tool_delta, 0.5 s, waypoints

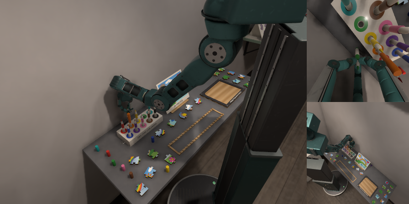R -205 763 855, -8 100 -2, -38 -5 -92, 6, tips 0 -12 151, 9 5 152, -10 6 152. Base. Camera 873, -4 64 77, 100 7 0

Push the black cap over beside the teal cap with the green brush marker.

R477575505519516499494t500511494i487489490m513489491 B500500500
